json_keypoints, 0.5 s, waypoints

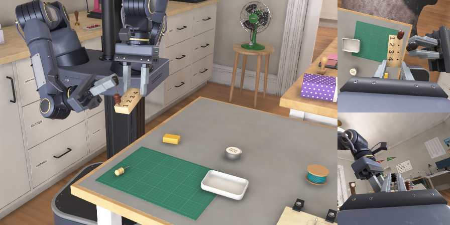R 528 298 1027, 6 86 50, 97 8 -24, 15. L 479 342 993, 25 4 -97, -5 -100 -6, 39. Camera 1397 751 1376, -86 -29 -41, -33 94 2
{"right": {"points": [521.9, 194.3, 966.8, 511.8, 296.6, 1031.2, 545.2, 299.2, 1022.9]}, "left": {"points": [449.6, 336.4, 1108.9, 477.6, 312.2, 991.0, 480.6, 370.9, 994.3]}}

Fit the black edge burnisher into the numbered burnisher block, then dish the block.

{"right": {"points": [519.6, 213.1, 962.4, 516.6, 315.9, 1025.0, 535.9, 317.5, 1020.2]}, "left": {"points": [449.4, 336.5, 1109.0, 478.5, 331.7, 992.3, 479.5, 351.6, 993.4]}}
